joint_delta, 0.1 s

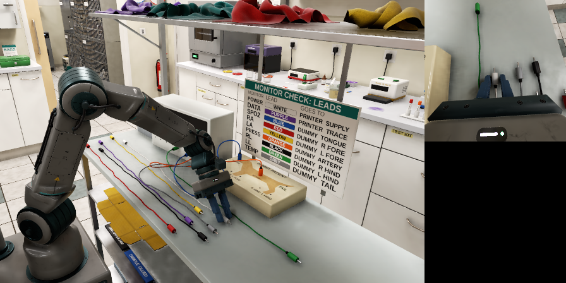R joints 52 20 40 115 -59 57 112, 470 -261 876, 0 -57 -82, -100 -1 0, 21. Torso joints 351. Base. Camera -21 -827 1437, 56 72 -40, 79 -61 1

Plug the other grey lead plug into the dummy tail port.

R500500500500500500500479 B500500500
